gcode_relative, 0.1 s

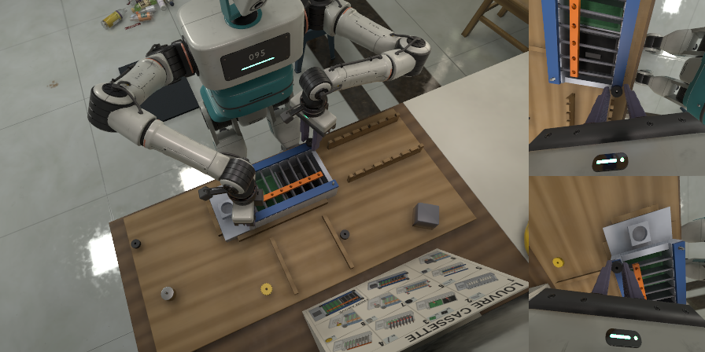R 504 -186 98, 0 0 -100, -91 42 0, 24. L 356 70 99, 0 0 -100, -95 -32 0, 34. Base. Camera 842 -220 1006, -43 12 -89, 39 92 -7

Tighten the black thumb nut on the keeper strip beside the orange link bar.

T1 G91 G1 X0.0 Y0.0 Z0.0 A0.0 B0.0 C0.0 S34.4
T2 G91 G1 X0.0 Y0.0 Z0.0 A0.0 B0.0 C0.0 S40.6
